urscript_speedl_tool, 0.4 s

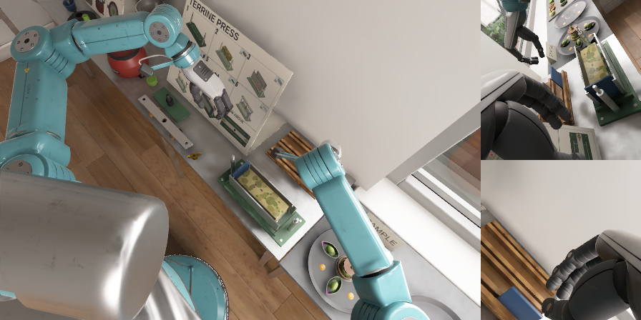R 205 642 294, 0 100 -1, 65 1 76, 8, tips 16 36 123, 23 59 124, 6 59 124. L -66 589 434, 0 100 -1, -88 1 48, 40, tips 15 -19 124, 24 -74 125, 7 -74 125. Base. Camera 788, 2 90 44, 100 -2 0

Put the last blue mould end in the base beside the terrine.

speedl(in_tool([0.030, 0.018, 0.084, 0.00, 0.02, 0.20]), a=5) # right
rq_move(213) # right
set_thumb([-0.003, -0.030, 0.008]) # right
set_index([0.003, 0.019, 0.003]) # right
set_middle([0.000, 0.015, 0.006]) # right
speedl(in_tool([-0.009, 0.019, -0.004, 0.00, 0.00, -0.05]), a=5) # left
rq_move(148) # left
set_thumb([0.000, 0.000, 0.000]) # left
set_index([0.000, 0.000, 0.000]) # left
set_middle([0.000, 0.000, 0.000]) # left
set_base([0.000, 0.000, 0.000])
